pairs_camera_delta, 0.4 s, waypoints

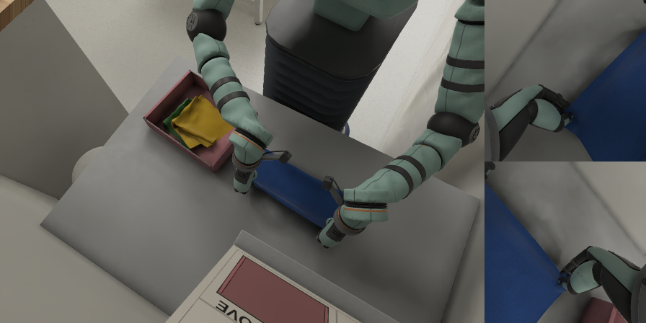R 23 49 804, 23 2 97, -47 88 9, 0, tips 10 38 102, 14 47 104, 3 47 104. L 212 164 755, 24 4 97, 50 -86 -9, 0, tips 15 -40 101, 20 -49 105, 4 -46 104. Base. Camera 1598, -3 -36 -93

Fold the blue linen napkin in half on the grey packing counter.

R: position x=-9 y=+16 z=+8 rotation rx=-0.4 ry=-0.3 rz=+0.1 thumb thumb_x=+6 thumb_y=+19 thumb_z=-9 index index_x=+2 index_y=-16 index_z=-7 middle middle_x=+1 middle_y=-6 middle_z=-3 | L: position x=-7 y=+16 z=+7 rotation rx=-0.2 ry=-0.3 rz=+0.1 grip=+1 thumb thumb_x=+1 thumb_y=-15 thumb_z=-8 index index_x=-3 index_y=+16 index_z=-8 middle middle_x=+0 middle_y=+6 middle_z=-3 | base forward=+0 left=+0 turn_left=+0.0
